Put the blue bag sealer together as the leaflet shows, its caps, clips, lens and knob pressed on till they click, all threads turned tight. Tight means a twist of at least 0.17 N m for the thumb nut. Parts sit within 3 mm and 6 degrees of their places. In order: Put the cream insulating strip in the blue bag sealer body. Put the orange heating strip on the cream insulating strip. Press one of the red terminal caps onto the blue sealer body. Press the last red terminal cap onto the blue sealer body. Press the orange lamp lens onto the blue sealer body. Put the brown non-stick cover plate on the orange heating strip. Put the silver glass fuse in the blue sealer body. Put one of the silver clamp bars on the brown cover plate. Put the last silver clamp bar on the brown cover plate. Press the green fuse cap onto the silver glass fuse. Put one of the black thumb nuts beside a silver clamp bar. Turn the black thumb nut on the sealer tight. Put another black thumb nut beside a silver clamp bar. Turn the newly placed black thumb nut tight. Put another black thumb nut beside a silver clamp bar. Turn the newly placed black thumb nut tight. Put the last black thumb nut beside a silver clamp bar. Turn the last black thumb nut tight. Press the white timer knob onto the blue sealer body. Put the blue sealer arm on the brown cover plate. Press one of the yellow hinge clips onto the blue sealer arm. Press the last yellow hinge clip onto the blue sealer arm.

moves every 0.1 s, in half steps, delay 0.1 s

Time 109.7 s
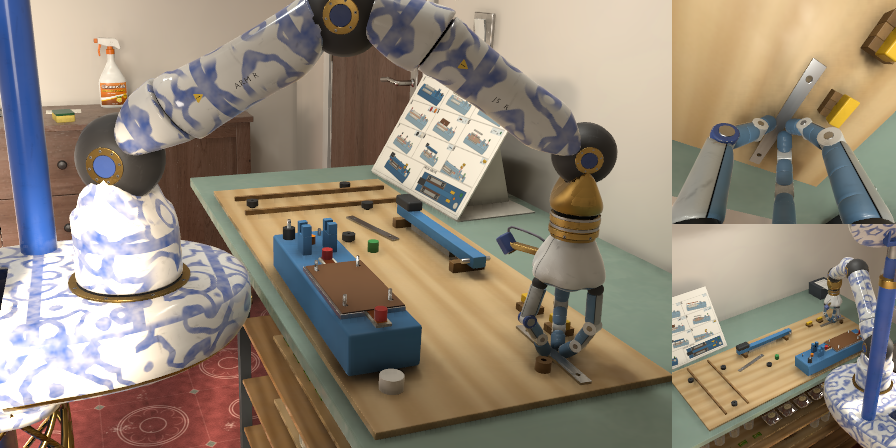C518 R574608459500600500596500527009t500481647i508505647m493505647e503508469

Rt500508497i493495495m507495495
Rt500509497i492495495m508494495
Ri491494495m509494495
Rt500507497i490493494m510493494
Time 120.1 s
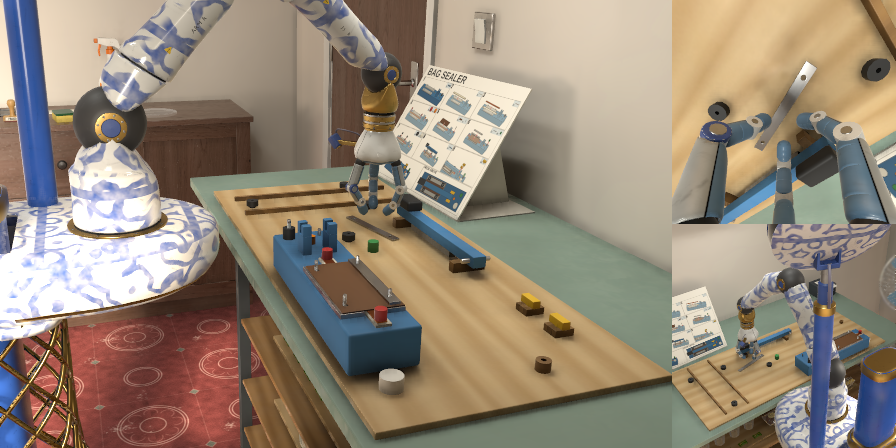C518 R521600582500600500584500554034t500475646i522512647m479512647e463489553

hold
R500510500500498500500
R500522500
R502530500
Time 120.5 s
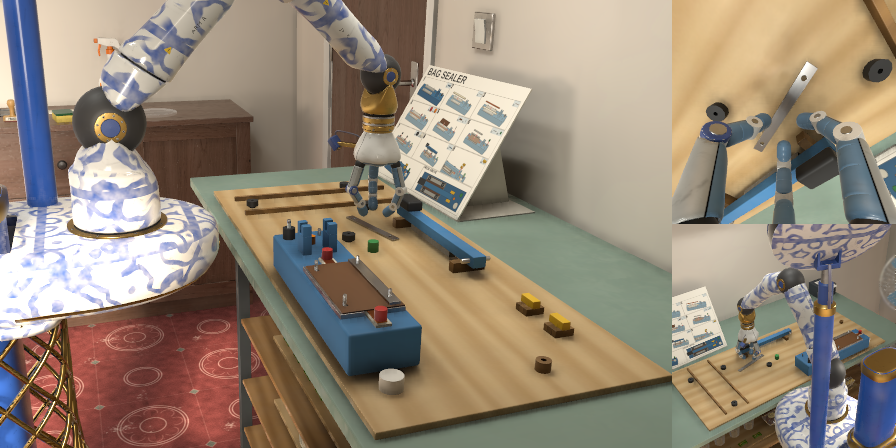C518 R521603582500600500584500554034t500475646i522512647m479512647e464490553

R500530500
R500526500
R500522500
R500514500
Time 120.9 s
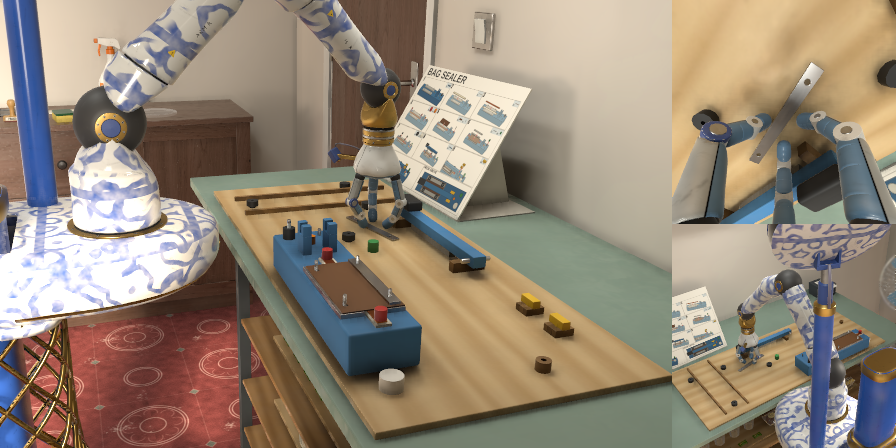C518 R521608582500600500584500554034t500475646i522512647m479512647e467492554

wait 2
R500504500
R500502500t500502500i498499500m502499500
Rt500504500i496498500m504498500
Rt500504500
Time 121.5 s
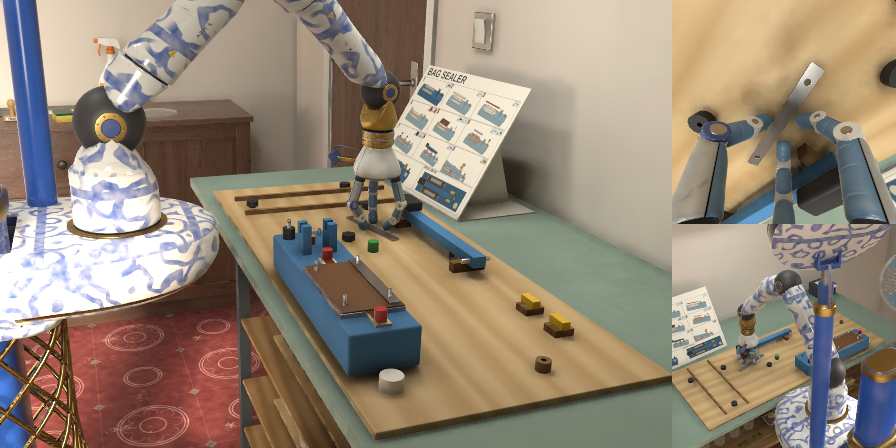C518 R521608582500600500584500554031t500477646i521511646m479511646e467492554

Rt500504500i496498500m504498500
Rt500504500i496498500m504498500
Rt500504500i496498500m504498500
Rt500499500i496498500m504498500
